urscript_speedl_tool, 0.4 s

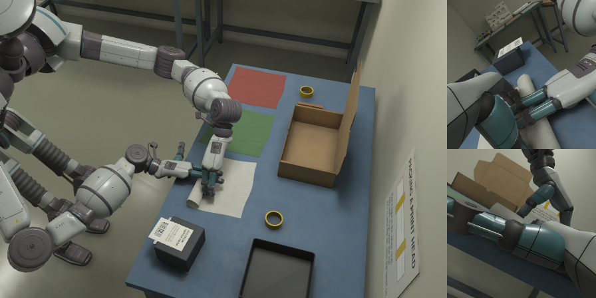R -98 1141 863, 56 83 -10, 78 -56 -27, 119, tips 154 1 39, 37 177 119, 7 189 125. L -43 1063 840, 0 100 -1, 23 1 97, 105, tips 22 5 153, 30 -121 155, 6 -121 155. Base. Camera 1939, 0 74 68, 100 0 0

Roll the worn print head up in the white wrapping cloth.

speedl(in_tool([0.000, 0.000, 0.000, 0.00, 0.00, 0.00]), a=5) # right
rq_move(0) # right
set_thumb([0.000, 0.000, 0.000]) # right
set_index([0.001, 0.003, -0.003]) # right
set_middle([0.000, 0.000, 0.000]) # right
speedl(in_tool([0.000, 0.000, 0.000, 0.00, 0.00, 0.00]), a=5) # left
rq_move(29) # left
set_thumb([0.000, 0.000, 0.000]) # left
set_index([0.000, 0.000, 0.000]) # left
set_middle([0.000, 0.000, 0.000]) # left
set_base([0.000, 0.000, 0.000])
